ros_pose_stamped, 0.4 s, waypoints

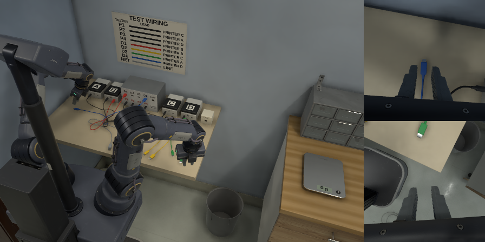R 275 -384 135, 18 10 -98, 49 -87 0, 22. L 555 349 64, -4 42 -91, 100 9 0, 22. Base. Camera -548 -595 1116, 72 21 -66, 31 -95 3
right_pose: {position: {x: 0.2747, y: -0.3839, z: 0.1354}, orientation: {x: -0.962, y: -0.254, z: -0.099, w: 0.028}}
right_gripper: {position: 0.0215}
left_pose: {position: {x: 0.5546, y: 0.3489, z: 0.0645}, orientation: {x: -0.658, y: -0.721, z: -0.146, w: 0.160}}
left_gripper: {position: 0.0218}
base: {forward: 0.0000, left: 0.0000, turn_left: 0.000}

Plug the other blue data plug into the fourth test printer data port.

right_pose: {position: {x: 0.2747, y: -0.3840, z: 0.1354}, orientation: {x: -0.962, y: -0.254, z: -0.099, w: 0.028}}
left_pose: {position: {x: 0.5535, y: 0.3523, z: 0.0142}, orientation: {x: -0.652, y: -0.727, z: -0.145, w: 0.161}}
base: {forward: 0.0001, left: 0.0000, turn_left: 0.000}
